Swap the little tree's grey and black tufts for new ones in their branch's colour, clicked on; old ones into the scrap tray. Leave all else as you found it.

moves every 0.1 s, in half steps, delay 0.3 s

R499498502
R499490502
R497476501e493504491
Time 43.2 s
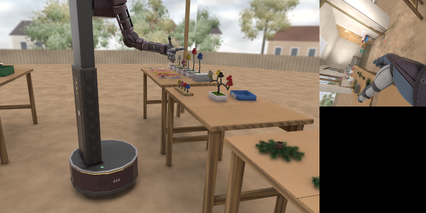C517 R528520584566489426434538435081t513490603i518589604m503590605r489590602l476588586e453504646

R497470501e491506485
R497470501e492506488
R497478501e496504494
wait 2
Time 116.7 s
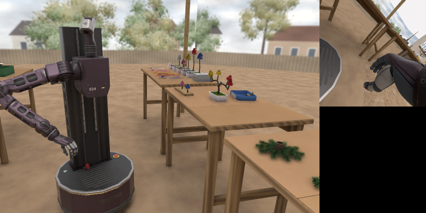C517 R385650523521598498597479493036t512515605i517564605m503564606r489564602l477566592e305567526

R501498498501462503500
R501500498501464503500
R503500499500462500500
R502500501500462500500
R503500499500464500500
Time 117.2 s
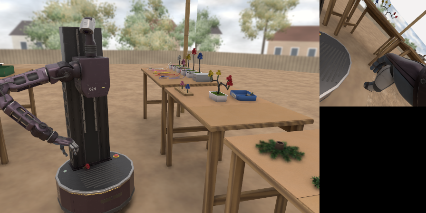C517 R385650523521598506594479526036t512515605i517564605m503564606r489564602l477566592e311563514

R503500499499466502500
R503498499500470500500
R503498499500478500500
R503500499500484500500
R502500501
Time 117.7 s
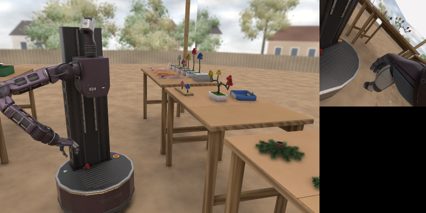C517 R385651523517598512581479555036t512515605i517564605m503564606r489564602l477566592e314567512

hold
hold
hold
R500504506501494498500
R499510513500486494500r500499500
R496518520500478489500
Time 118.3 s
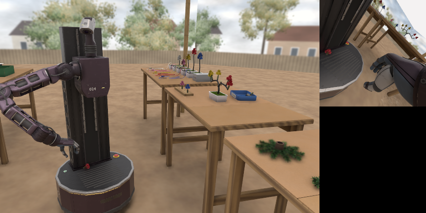C517 R385650523516598514574479564036t512515605i517564605m503564606r489564602l477566592e315569511

R494522526501472487500
R493526527502470486500
R494526530500468485500t500501500i500499500m500499500l500499500
R493528532500466485500
R492528529500466485500
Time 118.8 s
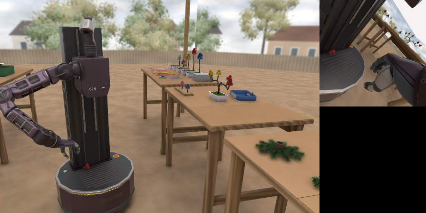C517 R384654526520597516562474574036t512515605i517564605m503564606r490564602l477566592e316573512

R492528529500466485500
R492528529500466485500
R494528530502466486500
R494528530502464486500r500499500
R492528529500464485500
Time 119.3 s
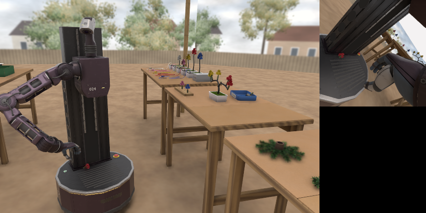C517 R382661534528593523534468588035t512516605i517563605m503563605r489564602l477565592e319581514

R492528529500466485500m500499500l500499500
R494528530500466485500
R494528530500466485500
R495526528500466485500
R492528529500466485500t500502500i500499500
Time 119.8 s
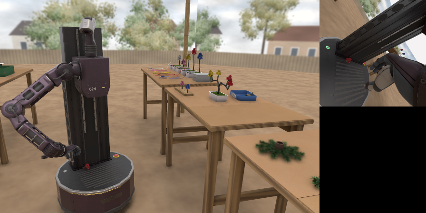C517 R380668542532589533500465594034t512516605i517563605m503563605r490563602l477565592e324590515

R494528530500466485500t500501500e528524501
R494528530500466485500e530520495
R495528528500466485500e533518492
R494528530500466485500r500499500e533518492
R494528530500466485500e533520498
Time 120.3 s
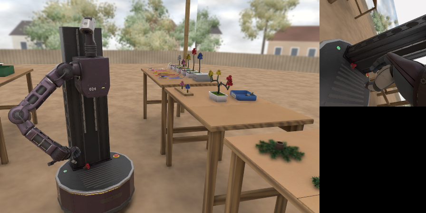C517 R379675550533584543467467589033t512517605i517562605m503562605r490563602l477564592e331597516

R494528530500466485500e532520500
R494528530500466485500e535520499
R494528530500466485500t500501500i500499500m500499500l500499500
R495526528502466486500
R494528530502464484500t500502500e534520507
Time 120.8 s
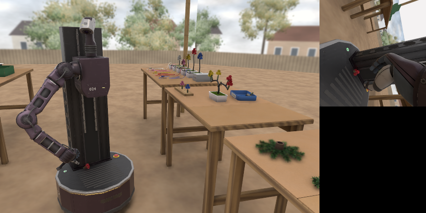C517 R377682558530580553438474574033t512517605i517562605m503562605r490562602l477564592e339602515

R494528530500466485500t500501500
R496528531498466484500
R496528531500466485500
R496528531502468486500r500499500
R497530533501474487500
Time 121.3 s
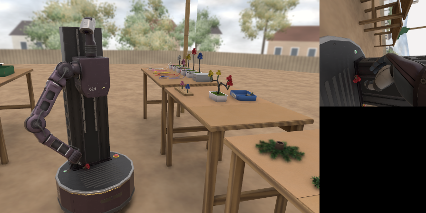C517 R376689566524575561415485551030t513518605i517561605m503561605r490562602l476563592e348607516

R501534535499480491500
R505536536498488495500
R505536535
R507534531
R505528524
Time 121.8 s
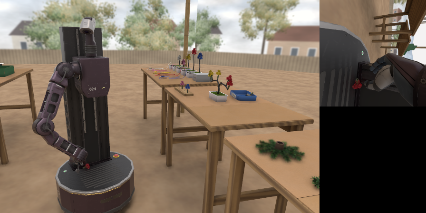C517 R375697574516573566404496528030t513518605i517561605m503561605r490561602l476563592e355613522

R503516514
R502504505
R502500501
hold
hold
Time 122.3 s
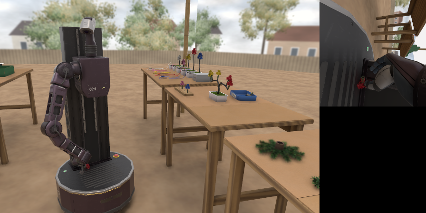C517 R376705581515573566404497526030t513518605i517561605m503561605r490561602l476563592e360618529

hold
hold
R498498499
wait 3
R503510508i500499500m500499500l500499500
R504520517t500501500r500499500l500498500
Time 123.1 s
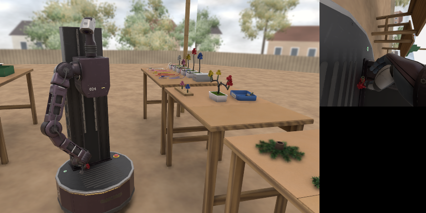C517 R376705581516573566404497526030t513518605i517561605m503561605r490561602l476563592e360618529

R504524521t500506499i500497500m500498500
R505522519t500501500i501500500m500499500r500498500l500498500
R504520517t500505499i500497499m500498499
R503516514t500499500i500499500m500499500r500497500l500497500
R502512512t500504500i500498500m500499500
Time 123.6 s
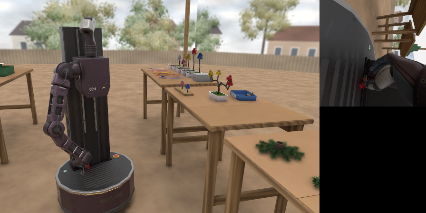C517 R376708584516573566404497526028t513520605i517560605m503560605r490560602l476562592e362620533

R504510510t501507499i500496500m500498500
R501508507t501511497i500494499m500497499
Rt500497500i500500501m500499500
R502500501i500502500
Rt499498502i500497501m500496501r500494500l501495500
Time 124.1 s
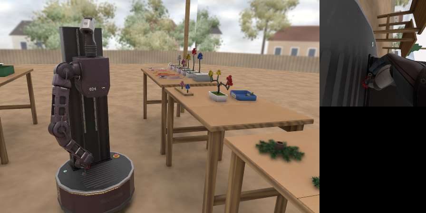C517 R377712587516573566404497526020t513525604i518556605m503558605r490557602l476559592e366622538

Rt500502501i500495500
Ri500495500m500495500r500494500l500495500
Rt500505500i500494500m500494500r500494500l500495500
R500500500i500496500m500494500l500495500
Rt500504500
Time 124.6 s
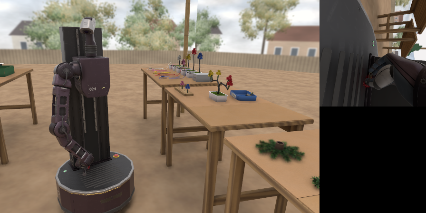C517 R378712588516573566404497526015t513526604i518552606m503554606r490553603l477555592e366622538

Rt500504499i500496499m500499499r500496500l500496500
Rt501508497i500494498m500499499r500495500l500494500
hold
Rt500508498i499494498m500497499r500497499l500496500
hold
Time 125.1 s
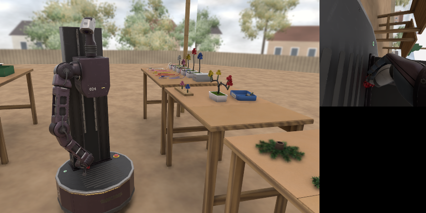C517 R378712588516573566404497526005t513530605i518548606m503547606r490546603l477548592e366622538

hold
Rt501508497
Rt501507498
R500490496t501505498i500495498
R497476486
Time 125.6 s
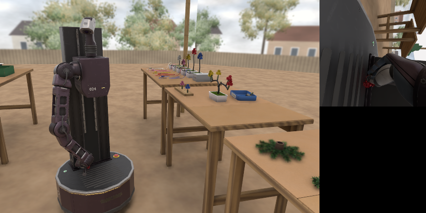C517 R377712588516573566404497526003t512531604i517546606m503547605r490541602l477543592e366622538

R497464475500502500500m500498499
R498458469501508503500t501508497
R496460462498516504500t502511496i499494498m500498499
R497464454498526504500i499493498
R499468450498534506500
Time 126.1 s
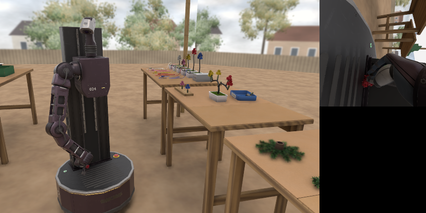C517 R377708585516573566404497527003t512531604i518546605m503547605r490541602l477543592e363620533

R500468446497538507500t501509497i500492497m501497499
R499468445495540507500
R499468445496540505500
R500468448496538505500
R500468446495538507500
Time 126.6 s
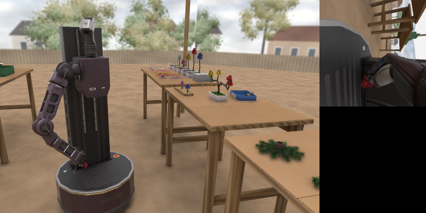C517 R376699573527576559413494548002t513532603i517546606m503547605r490541602l477543592e351613523

R500468446495540507500
R500468446496540505500
R501468449498538506500
R501468451498538506500
R503470456498538506500
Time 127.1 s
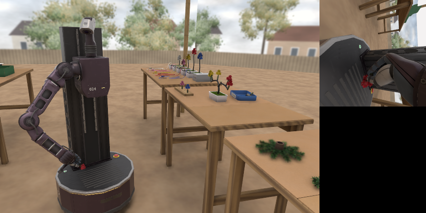C517 R376691559541580544435492576002t513532604i518546605m504547605r490541602l477543592e338603517

R507474462500538506500
R511476468501540507500
R512478475501540507500
R514480477501538507500
R514480477501538507500
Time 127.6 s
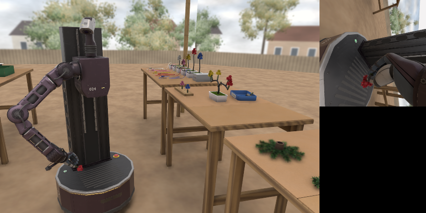C517 R377683546549583526465491593002t513532604i518546605m504547605r490541602l477543592e329594514

R514480477503538508500
R515478478504538506500
R515478478502538505500t503510497
R514480477501538507500
R515480478503538508500
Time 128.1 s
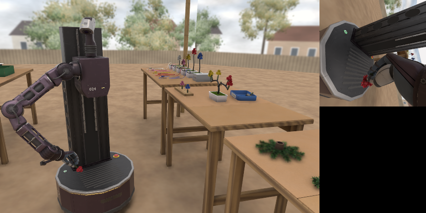C517 R380678539550586511500488599002t513532604i518546605m504547605r490541602l477543592e323588515

R515478478503540508500
R515478478502540505500
R515478478502538505500t501509497
R515480478502538505500
R515480480504538506500
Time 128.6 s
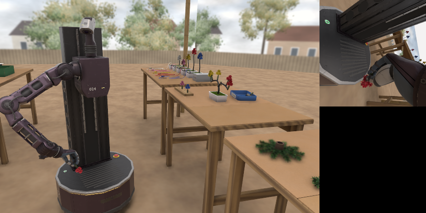C517 R383673532545589496534486593002t514532604i518546606m504547605r490541602l477543592e319583515

R511480485505540504500
R509478489506538502500t501508497
R506478491506538502500
R506478491508538501500
R504480491508538501500
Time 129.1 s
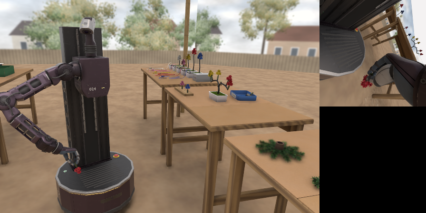C517 R386667527537591485565486575002t513532604i518546606m504547605r490541602l477543592e316578515

R506480491506538500500t502509497
R506480491506538500500
R506480491506538500500i499492497
R506480491506538500500
R506480491506540500500
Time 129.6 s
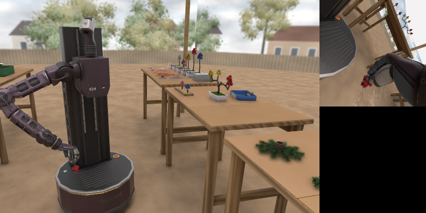C517 R387662524530593479586483548002t513532604i518546605m504546605r490541602l477543592e311575520

R506480491508540501500
R506478491507538503500
R506480491506536502500
R506482491504534500500
R503484493504530500500
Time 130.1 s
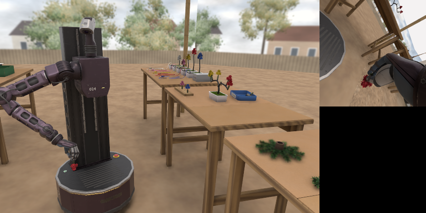C517 R388657522522595477597482515002t514532604i518546605m504546605r490541602l477543592e306576530

R504488495504520502500
R503494497502512501500
hold
hold
hold
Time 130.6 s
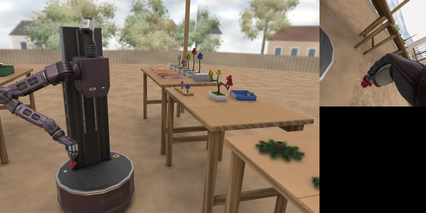C517 R388653520514596476598483487002t514532604i518546605m504546605r490541602l477543592e304577537

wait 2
R503500499
hold
R502500501
hold
R502500501
hold
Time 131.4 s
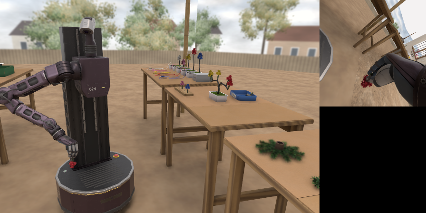C517 R388652519514596476597482485002t514532604i518546605m504546605r490541602l477543592e304578537

R502496501
R502490501e502488496
R502484501e502480496
R501476498e500474500
R500470500t500509497e499470502
R502462501e500462500
R502456501e500456500
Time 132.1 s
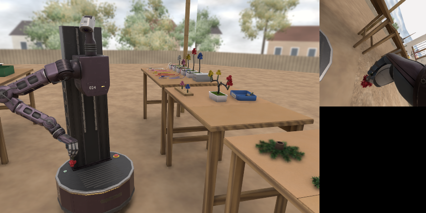C517 R388650519514596476597482485002t514532604i518546605m504546605r490541602l477543592e304575537

R503448499e499450497
R502444501e497446497
R502448501e499450497
R502454501e500454500
R501454498e500454500
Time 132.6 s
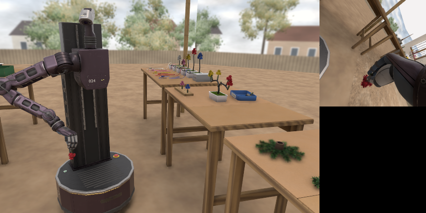C517 R388639519514596476597482485002t513532604i518546605m504547605r490541602l477543592e304565537

R500456500e500456500
R502460501e500458500
R502458501t502509497e500458500
R502458501e499458502
R502458501e499458502
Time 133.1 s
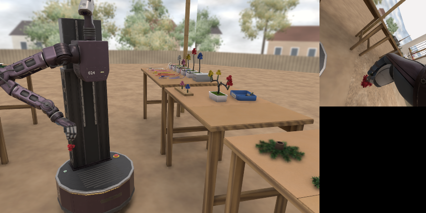C517 R388626519514596476597482485002t513532604i518546605m504547605r490541602l477543592e304553536

R503458499e500458500
R503458499e500458500
R502458501e500456500
R502456501e500454500
R502456501e499454502
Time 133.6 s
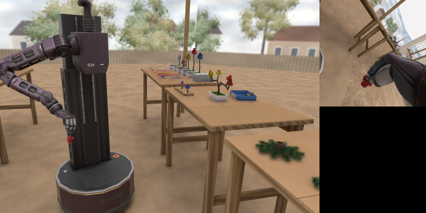C517 R388616519514596476597482485002t513532604i518546605m504546605r490541602l477543592e304542536

R502454501e499454502
R502454501e499454502
R503454499e500454500
R503452499e498452499
R502454501e498454499
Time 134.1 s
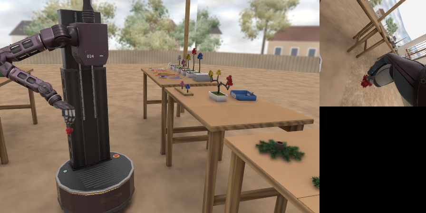C517 R388604520514596476597482485002t513532604i518546605m504546605r490541602l477543592e304531536

R502458501e500456500
R502456501e500456500
R502458501e500456500
R502458501e500456500
R501456498e500456500
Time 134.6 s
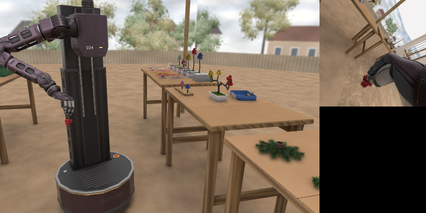C517 R388592519514596476597482485002t513532604i518546605m504546605r490541602l477543592e304519536

R503458499e499458502
R502460501e499458502
R502458501e500456500
R502458501e500456500
R502454501e500454500
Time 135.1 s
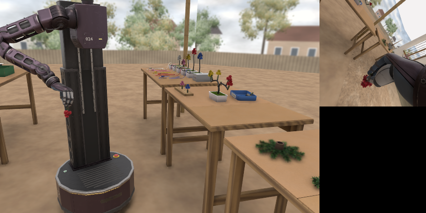C517 R388581519514596476597482485002t513532604i518546605m504546605r490541602l477543592e304508536

R503454499e500454500
R503456499e500456500
R502458501e500458500
R502460501e500460500
R502462501e500462500
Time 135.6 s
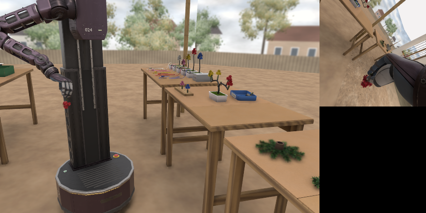C517 R388570519514596476597482485002t513532604i518546605m504546605r490541602l477543592e304496536

R503466499e501464503
R504474500t503509497e502470505
R504480502e502478505
R502488501
hold
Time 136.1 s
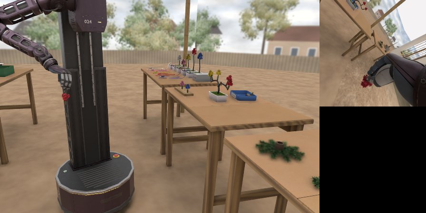C517 R388560519514596476597482485002t513532604i518546605m504546605r490541602l477543592e304486536

hold
hold
hold
B501500503
B503500507
B506501514
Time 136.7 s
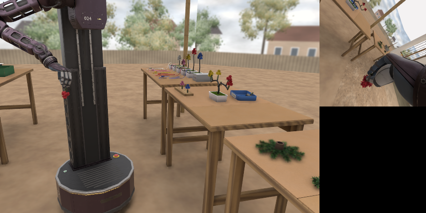C517 R388559519514596476597482485002t514532604i518546605m504546605r490541602l477543592e304484537

B509501520
B512502527
Rt501509498 B515502534
B517503540
B519503545
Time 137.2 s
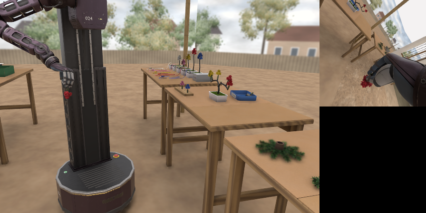C517 R392558518515596477598482488002t514532604i518546605m504546605r490541602l477543592e308484532

Rt500507497i499493497m500499499 B522504551
Rt500505498i499495498 B525504557
Rt500503499i499496499m499500500 B527504561
Rt501505499m500499500 B528505566
Rt501509497i500493497m500498499 B530506571
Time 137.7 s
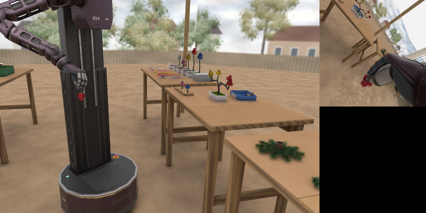C517 R411558512518596479598482503002t514531605i518546605m504546605r490541602l477543592e325484513

Rt501506498i500495498m500499499 B532506575
Rt501503499i500497499 B534506578
B535507580
Rt501505498i499496498m500499500 B535507583
Rt501506498i499495498 B536507585
